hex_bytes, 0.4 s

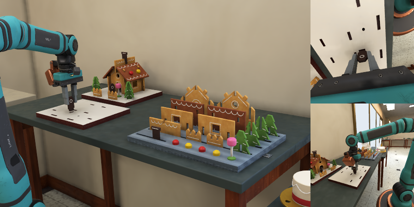R -362 411 1585, 0 100 0, -65 0 -76, 29. Camera 474, -1 27 96, 100 4 0

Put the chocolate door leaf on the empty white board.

7FC8028767FE8007F2BC6
